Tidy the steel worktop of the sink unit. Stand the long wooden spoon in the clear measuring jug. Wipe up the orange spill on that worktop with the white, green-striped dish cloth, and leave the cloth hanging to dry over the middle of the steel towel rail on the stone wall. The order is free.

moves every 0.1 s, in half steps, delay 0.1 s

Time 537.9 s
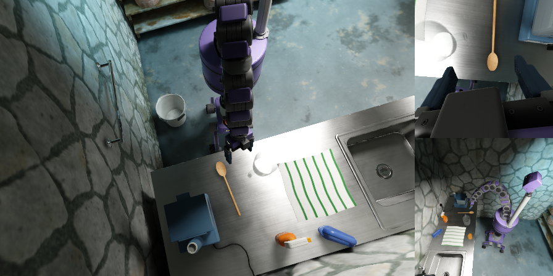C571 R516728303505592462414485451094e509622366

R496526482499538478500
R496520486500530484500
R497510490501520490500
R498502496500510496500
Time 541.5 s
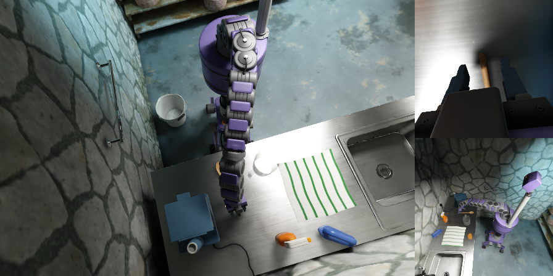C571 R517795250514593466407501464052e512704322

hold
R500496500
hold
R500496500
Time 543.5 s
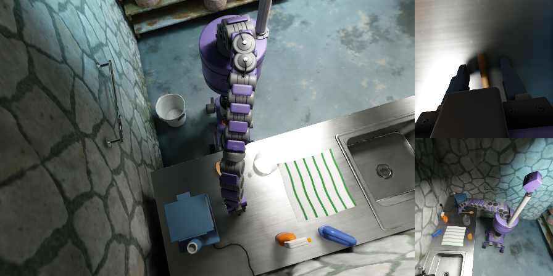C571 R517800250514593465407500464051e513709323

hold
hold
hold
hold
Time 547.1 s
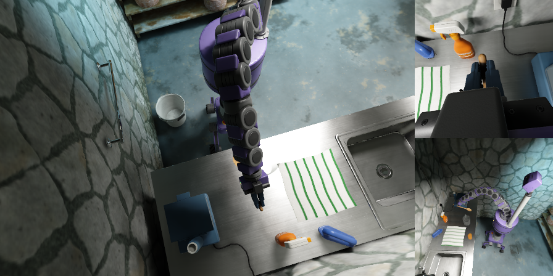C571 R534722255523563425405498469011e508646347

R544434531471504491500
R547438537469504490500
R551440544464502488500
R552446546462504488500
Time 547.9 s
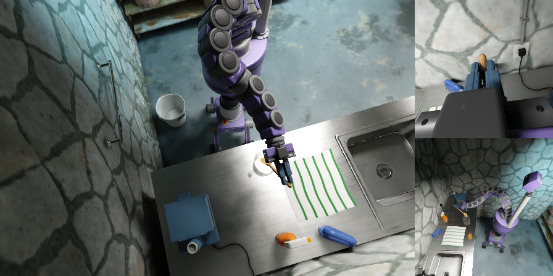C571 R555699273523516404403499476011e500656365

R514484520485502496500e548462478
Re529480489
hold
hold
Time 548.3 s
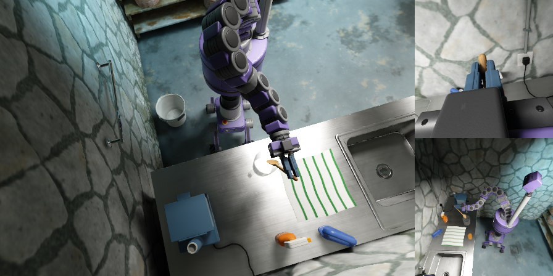C571 R558696276523507403403500477011e506653363

hold
R498498504
R496498504
R496500504
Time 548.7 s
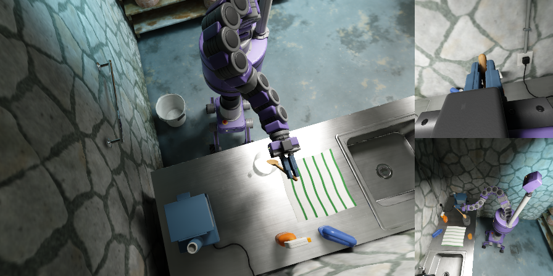C571 R558696276523507403403500477011e506653363

hold
hold
hold
R497520506
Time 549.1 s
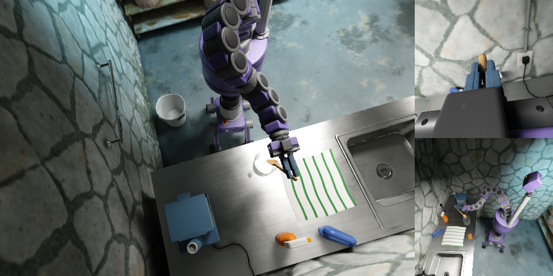C571 R558697276523507403403500477011e506653363

R495546509
R495570511500500498500
R495582511
R496588515
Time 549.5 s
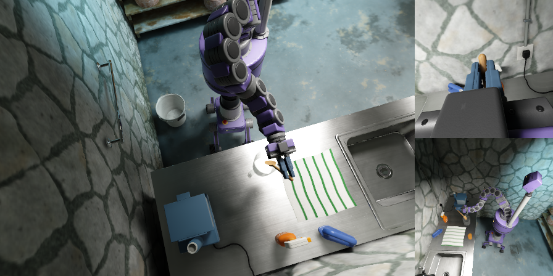C571 R558709278523507403403500477011e506660360

R494582515
R494574515
R493562513
R495554513
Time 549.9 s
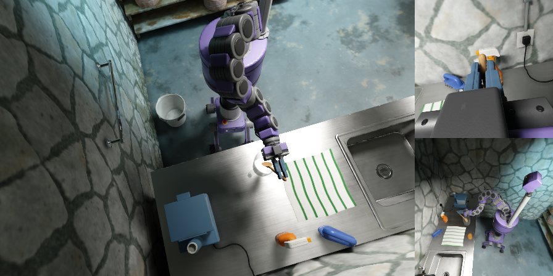C571 R557727280523507403403500477011e509674356

R497546512
R497538510500502500500
R497532510
R497516506
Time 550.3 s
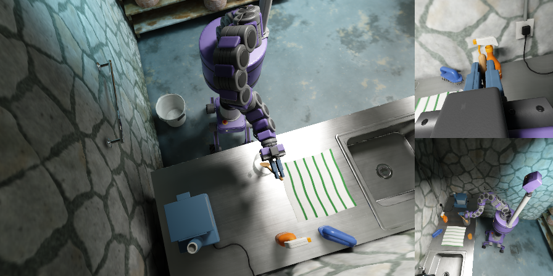C571 R557737282523507403403500477011e511683354

hold
hold
R498496502
R498498502
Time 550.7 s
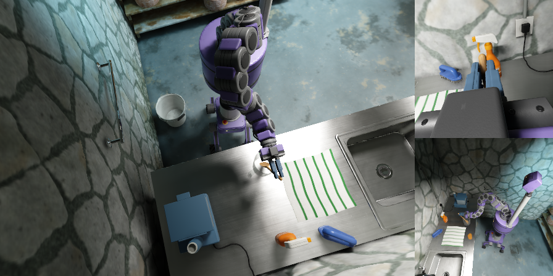C571 R557739283523507403403500477011e512685353

hold
hold
R496496500
hold
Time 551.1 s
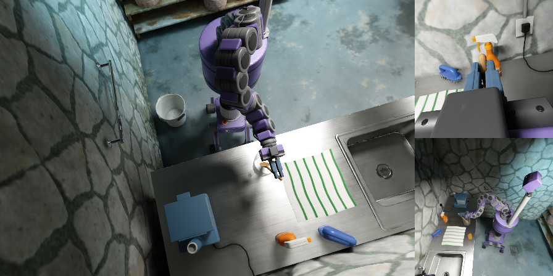C571 R557739283523507403403500477011e512685353

hold
hold
R498494502500500500540
R498488504500500500540
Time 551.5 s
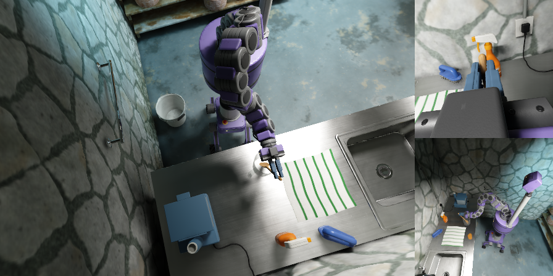C571 R556739283523507403403500477011e512685353

R497468506500500500540e485482508
R499446510500498500538
R514426520504494502500
R531424527513490505500
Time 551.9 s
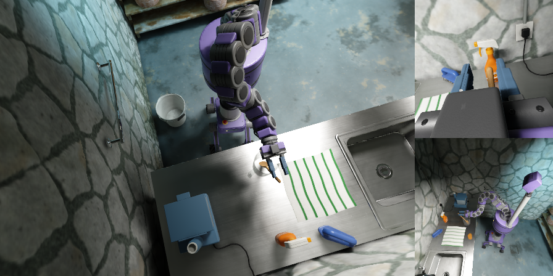C571 R557731284524508403403500476044e509680355

R554450528519486510500
R576488532526480513500
R586512530528478513500
R586516530530478513500
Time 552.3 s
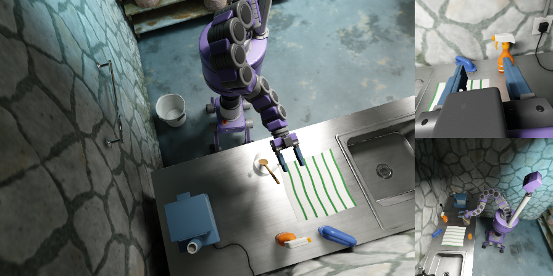C571 R570724290533525409406497465059e511664359

R584522533532478514500
R585528535532482514500
R585540539532486514500
R585548541532490514500
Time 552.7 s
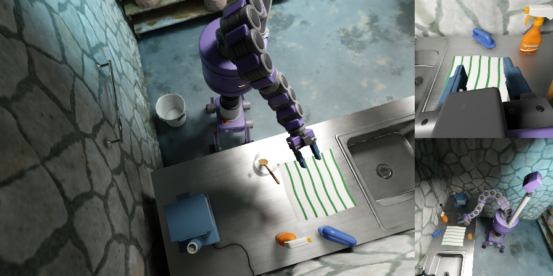C571 R590730297541549423412498452059e526654360

R581558543532498512500
R575564542528504513500
R567574543525510511500
R559576540523514511500e631526521
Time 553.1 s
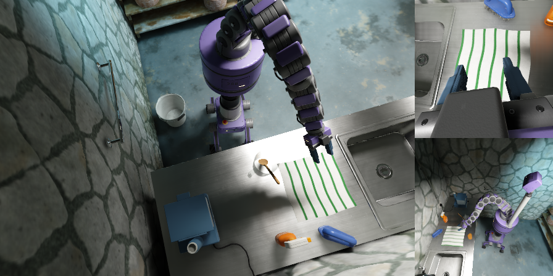C571 R608744305537568436413501451059e553650362

R549572537521516510500e624532526
R542566531517518508500e610540526
R538564532515518506500e590546526
R536566530513516507500
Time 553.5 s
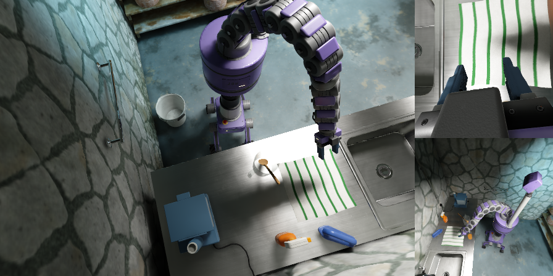C571 R621760313525579444408502462059e580656368

R535562528513514507500
R533576522513512507500
R527584511511512505500
R516586498508508503500
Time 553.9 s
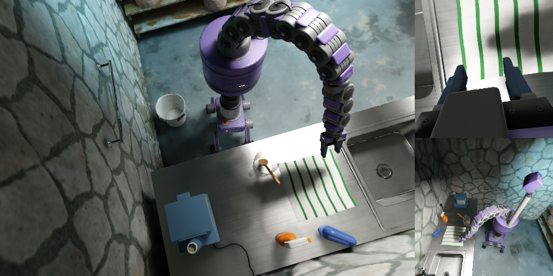C571 R630776318515585450404500471059e595669372

R507576487504504502500
R500560482
R492548487
R495522491
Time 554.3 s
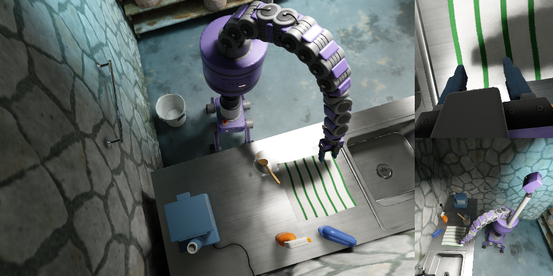C571 R633792315513587452404500474059e601686370

R494508499
hold
hold
R494496503
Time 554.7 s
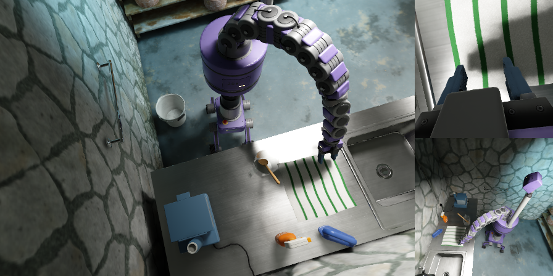C571 R633795314513587452404500474059e601689369

hold
R492496503
R492494503
hold
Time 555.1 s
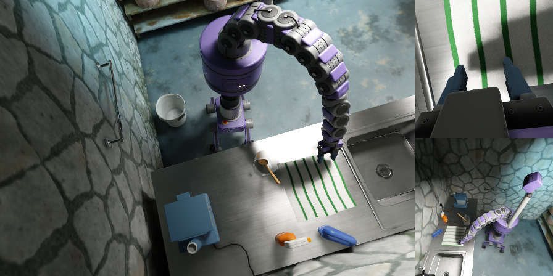C571 R633794314513587452403500474059e601689369

R494496503
hold
hold
R498500504
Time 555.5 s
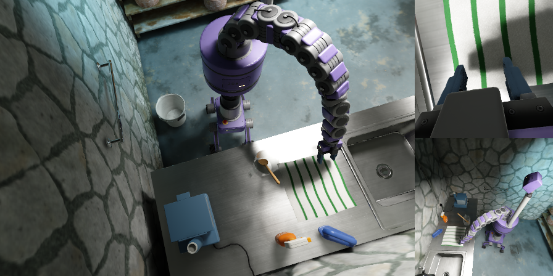C571 R633794314513587452403500474059e601689369

R505506506
R507512505
R505510506
R500502504
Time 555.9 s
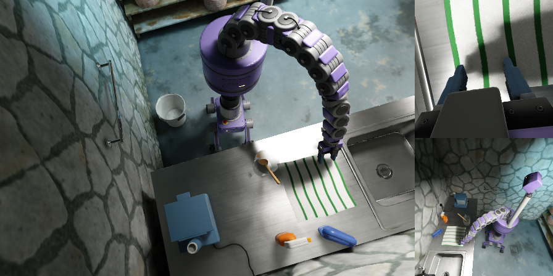C571 R634797314513587452403500474059e602691369

R498498502
R496498502
R496498502
R496498504
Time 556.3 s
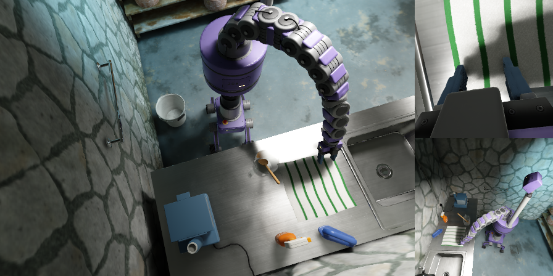C571 R634798314513587452403500474059e602692369

hold
hold
hold
R496498502
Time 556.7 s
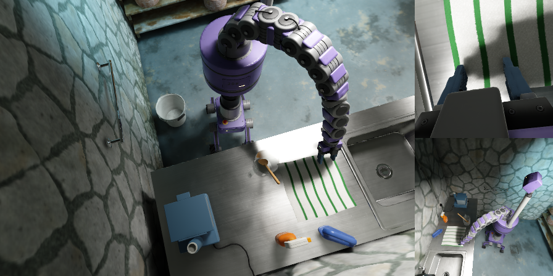C571 R634798314513587452403500474059e603693370

R496500502
hold
R496498502
hold
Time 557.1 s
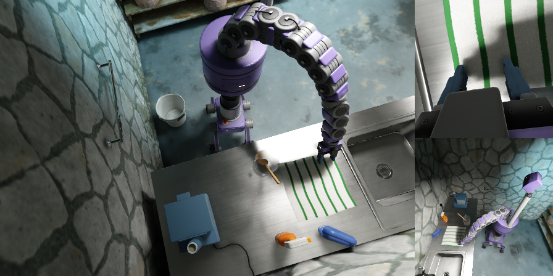C571 R634798314513587452403500474059e603693370

hold
hold
R496498504
R496500502
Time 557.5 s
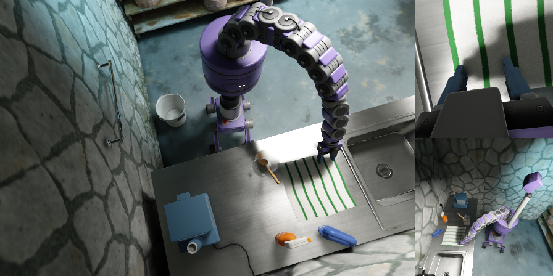C571 R634798314513587452403500474059e603693369

R496500502
R496500502
hold
hold
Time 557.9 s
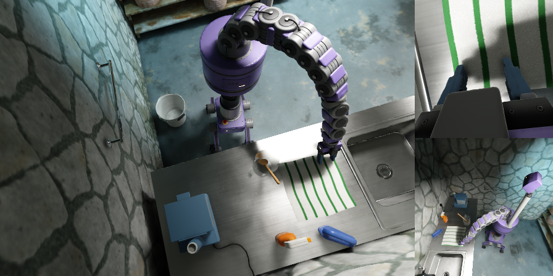C571 R634799314513587452403500474059e603694369

hold
R496500504
hold
hold
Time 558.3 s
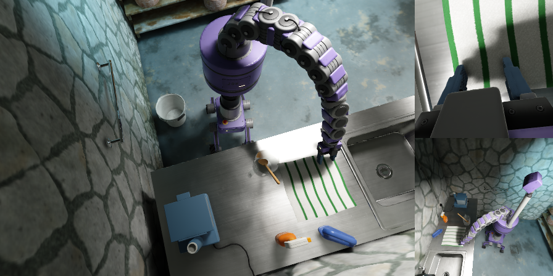C571 R634799314514587452403501474059e603694369

R496502502
hold
hold
R496502502500502500490
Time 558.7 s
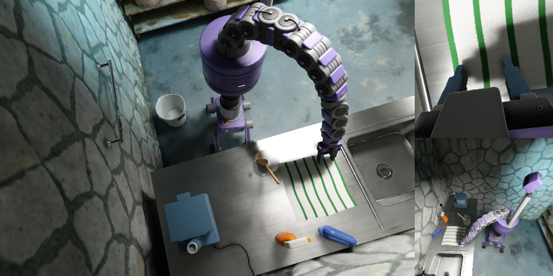C571 R634799314514587452403501474059e603694369

R496502502500502500490
R496502502498500502490
R494502503498500502490
R494502503500500500490
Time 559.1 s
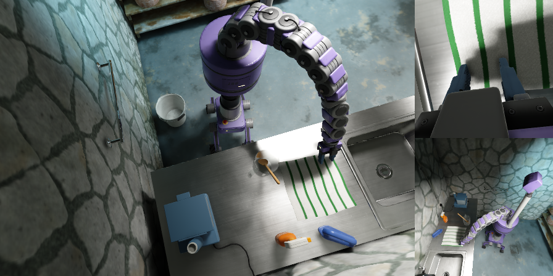C571 R635799314513586451403500474044e603694370

R494502501500500500490
R494502501500500502490
R494502503500500502490
R494502503500500500490
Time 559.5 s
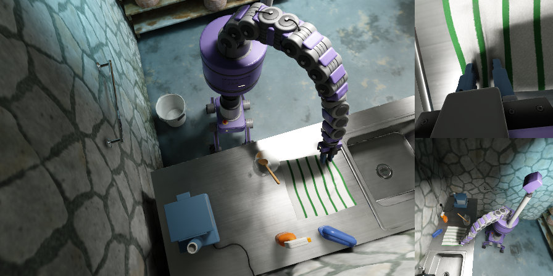C571 R635799314513586452403500474025e603694370

R492502503500500500490
R494502503500500500490
R494502503500500500494
R494502503500500502495
